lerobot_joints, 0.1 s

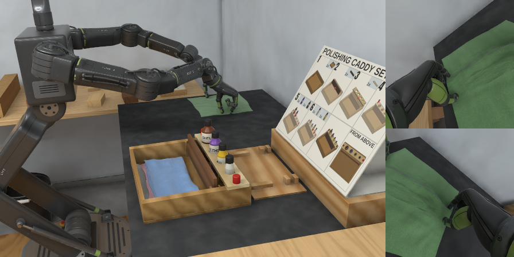R joints 72 12 -72 53 45 -61 45, 688 -70 16, -1 6 -100, 100 0 -1, 14, tips 15 27 125, 15 67 125, 6 44 74, -10 41 66, -21 40 59. L joints 88 20 -109 56 -107 44 -128, 695 149 15, 0 -5 -100, -100 -3 1, 33, tips 15 -14 124, 14 -80 125, 6 -44 74, -9 -40 66, -21 -39 59. Torso joints 370. Base. Camera 222 -1564 591, 19 90 -39, 97 -23 -5
{"right_j1.pos": 72.3, "right_j2.pos": 11.6, "right_j3.pos": -72.2, "right_j4.pos": 52.8, "right_j5.pos": 45.3, "right_j6.pos": -60.5, "right_j7.pos": 45.2, "right_grip.pos": 14, "right_thumb_x.pos": 14.8, "right_thumb_y.pos": 26.6, "right_thumb_z.pos": 124.5, "right_index_x.pos": 15.0, "right_index_y.pos": 67.2, "right_index_z.pos": 125.2, "right_middle_x.pos": 5.9, "right_middle_y.pos": 44.0, "right_middle_z.pos": 74.1, "right_ring_x.pos": -9.8, "right_ring_y.pos": 40.7, "right_ring_z.pos": 66.5, "right_little_x.pos": -21.0, "right_little_y.pos": 39.5, "right_little_z.pos": 59.5, "left_j1.pos": 88.4, "left_j2.pos": 20.5, "left_j3.pos": -108.9, "left_j4.pos": 55.7, "left_j5.pos": -107.2, "left_j6.pos": 43.9, "left_j7.pos": -128.4, "left_grip.pos": 34, "left_thumb_x.pos": 14.7, "left_thumb_y.pos": -14.2, "left_thumb_z.pos": 124.2, "left_index_x.pos": 14.5, "left_index_y.pos": -80.2, "left_index_z.pos": 124.8, "left_middle_x.pos": 6.4, "left_middle_y.pos": -43.8, "left_middle_z.pos": 74.5, "left_ring_x.pos": -9.5, "left_ring_y.pos": -39.7, "left_ring_z.pos": 65.5, "left_little_x.pos": -21.1, "left_little_y.pos": -38.8, "left_little_z.pos": 59.3, "t1.pos": 370.2, "forward.pos": 0.0, "left.pos": 0.0, "turn_left.pos": 0.0}

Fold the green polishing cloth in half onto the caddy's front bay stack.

{"right_j1.pos": 72.0, "right_j2.pos": 11.4, "right_j3.pos": -72.2, "right_j4.pos": 52.4, "right_j5.pos": 45.2, "right_j6.pos": -60.1, "right_j7.pos": 45.1, "right_grip.pos": 15, "right_thumb_x.pos": 15.0, "right_thumb_y.pos": 26.4, "right_thumb_z.pos": 124.5, "right_index_x.pos": 14.6, "right_index_y.pos": 67.6, "right_index_z.pos": 125.1, "right_middle_x.pos": 5.8, "right_middle_y.pos": 43.8, "right_middle_z.pos": 74.1, "right_ring_x.pos": -9.9, "right_ring_y.pos": 40.7, "right_ring_z.pos": 66.4, "right_little_x.pos": -21.5, "right_little_y.pos": 39.6, "right_little_z.pos": 58.9, "left_j1.pos": 88.3, "left_j2.pos": 20.4, "left_j3.pos": -108.9, "left_j4.pos": 55.5, "left_j5.pos": -107.2, "left_j6.pos": 43.9, "left_j7.pos": -128.5, "left_grip.pos": 34, "left_thumb_x.pos": 15.6, "left_thumb_y.pos": -14.2, "left_thumb_z.pos": 124.2, "left_index_x.pos": 15.5, "left_index_y.pos": -79.2, "left_index_z.pos": 125.8, "left_middle_x.pos": 6.4, "left_middle_y.pos": -43.7, "left_middle_z.pos": 74.4, "left_ring_x.pos": -9.5, "left_ring_y.pos": -39.7, "left_ring_z.pos": 65.6, "left_little_x.pos": -20.9, "left_little_y.pos": -38.8, "left_little_z.pos": 59.4, "t1.pos": 370.2, "forward.pos": -0.1, "left.pos": -0.1, "turn_left.pos": 0.0}
